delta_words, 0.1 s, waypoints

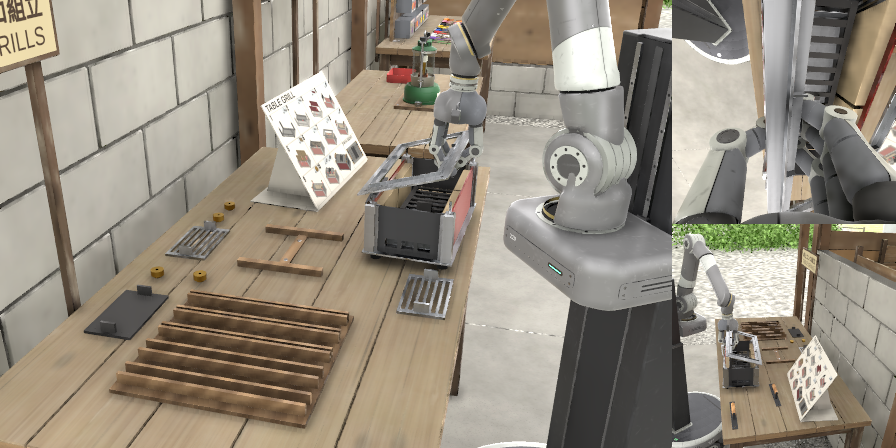R 268 540 1516, -5 100 1, -95 -5 32, 0, tips 0 -3 172, 30 -4 173, 0 12 180, -30 -4 173. Base. Camera 724, 0 41 91, 100 -1 0

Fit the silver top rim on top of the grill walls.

R right 3 down 3 near 2 tipaway 0t500517489i500497498m500478490r500495498 B500500500
